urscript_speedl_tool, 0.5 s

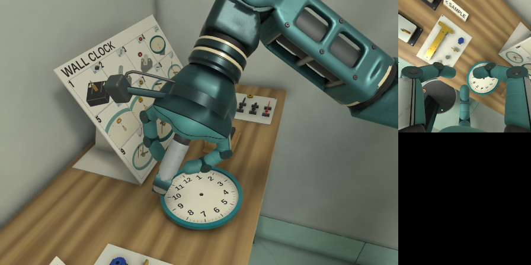R -45 279 298, -36 93 4, 23 5 97, 34, tips 0 -26 137, 22 13 136, -22 13 136. Base. Camera 1354, -1 58 81, 100 2 0

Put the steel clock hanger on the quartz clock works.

speedl(in_tool([0.001, 0.001, 0.000, 0.00, 0.00, 0.00]), a=5)
rq_move(195)
set_thumb([0.000, 0.000, 0.000])
set_index([0.000, 0.000, 0.000])
set_middle([0.000, 0.000, 0.000])
set_base([0.000, 0.000, -0.608])
